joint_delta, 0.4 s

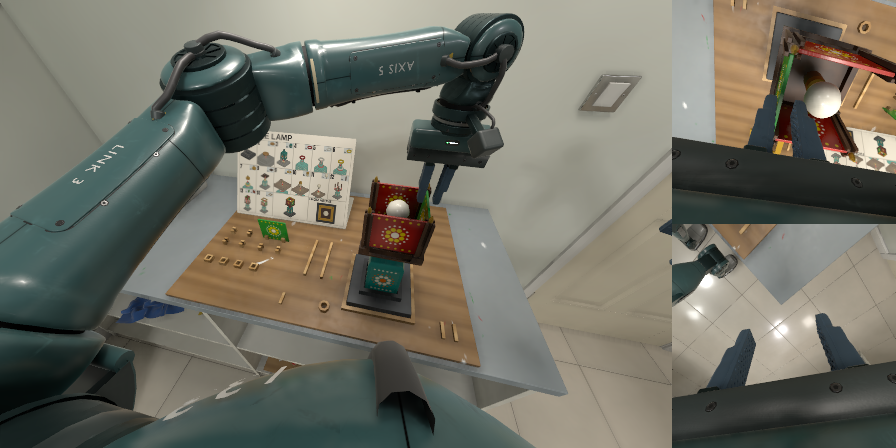R joints 107 73 -79 108 -75 114 -23, 379 -361 364, 0 1 -100, 88 -47 0, 63. L joints 107 -3 -90 65 -74 97 -112, 469 -79 330, 0 0 -100, 2 100 0, 16. Torso joints 414. Base. Head 12 43. Camera 110 17 567, 72 15 -68, 21 -98 0

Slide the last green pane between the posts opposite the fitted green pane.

L528603488554522515609504 B500500500
